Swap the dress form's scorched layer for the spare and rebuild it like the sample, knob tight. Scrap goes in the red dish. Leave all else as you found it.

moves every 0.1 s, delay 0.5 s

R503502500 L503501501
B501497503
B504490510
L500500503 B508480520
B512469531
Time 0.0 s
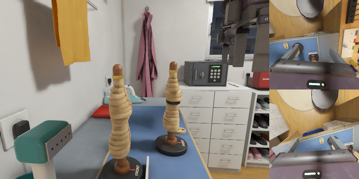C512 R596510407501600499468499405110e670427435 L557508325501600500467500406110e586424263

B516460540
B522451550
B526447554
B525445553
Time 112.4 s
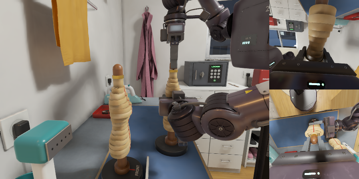C512 R533510377500600500484500401024e575408445 L535537383510500599401500510054e602491287

R503502501500558499500
R504502501500558499500
R504502501500557500500
R504502501500557499500
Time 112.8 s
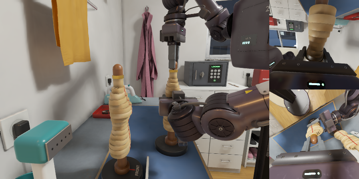C512 R533510377500600500441500419024e572411446 L535537383510500599401500510054e602491287

R504502501500557499500
R504502501501557499500e486519484
R504502501500557499500e491512482
R504502501501557499500e492510482
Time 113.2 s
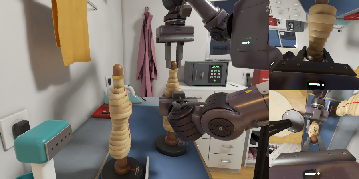C512 R533511377500600500400500494024e565417449 L535537383510500599401500510054e602491287

R504502501501557499500e494508481
R504502501500558499500e494508482
R504502501500558499500e494508482
R504502501501557499500e495507481
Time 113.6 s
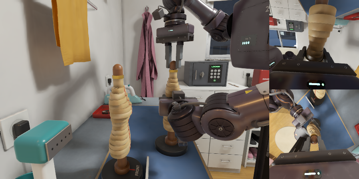C512 R533511377500600500431500573024e560423451 L535537383510500599401500510054e602491287

R504502501501557499500e493509481
R504502501501557499500e494508481
R504502501501557499500e494509481
R504502501501557499500e494508481
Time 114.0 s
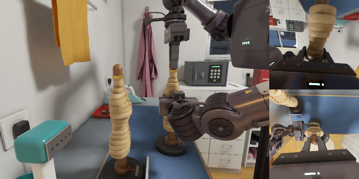C512 R533511377500600499512500599024e560423451 L535537383510500600400500510054e602491287

R504502501500557499500e494507481
R504502501501557499500e494508481
R504502501501557499500e494508481
R504502501500557499500e493510482
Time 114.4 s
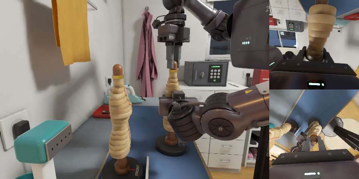C512 R533511377500600500584500555024e560423451 L535537383510500599401500510054e602491287

R504502501500557499500e493509482
R504502501500554499500e492510482
R504502501500533499500e492510483
R504502501500512499500
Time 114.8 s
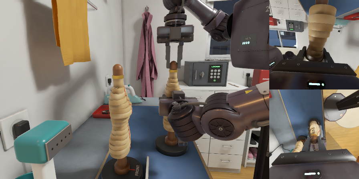C512 R533511377500600500596500471024e560423451 L535537383510500599401500510054e602491287

hold
hold
R504502501500500499510
hold
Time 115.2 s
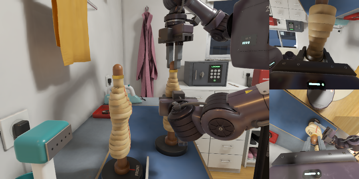C512 R533511377500600500546500411024e559423451 L535537383510500599401500510054e602491287

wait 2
R503501501500496499500
R503501500500476499500
R504500500499454500500e502498479
R504500501499445500500e505495479
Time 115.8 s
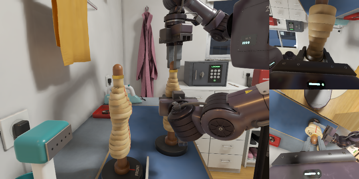C512 R533511377500600500542500409024e559424451 L535537383510500599401500510054e602491287

R503500501500443500500e505495478
R503501501500443500500
R503501501500443500500e504496476
R503501501499443500500 L502501501
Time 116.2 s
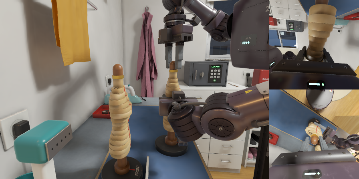C512 R533511377501600500556500417034e559423451 L534537383510500599401500510054e602491287

R503501501500444500500
R503501501500444500500
R503501501500444499500
R502501501500443499500e494507479
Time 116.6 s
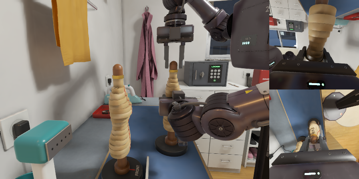C512 R533511377500600500599500489034e565417450 L535537383510500600400500510054e602491287

R503501501499443500500e488512483
R503501501499444500500e489511483
R503501502500444500500e490510481
R503501501500443500500e489511481
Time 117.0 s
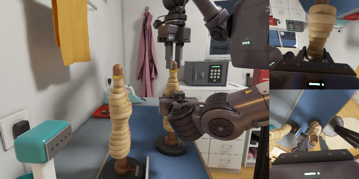C512 R533511377500600500572500569034e570412447 L535537383510500600400500510054e602491287

R503501501500443499500e488512482
R503501501500443499500e490511481
R503501501499443500500e490510482
R503500501499444500500e488511483
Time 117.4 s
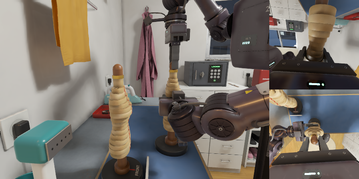C512 R533511377500600500494500600034e571411447 L535537383510500600400500510054e602491287

R503500502500444499500e488512482
R503501501500443499500e490510480
R503501501500443500500e491510480
R503501501499444500500e489512482
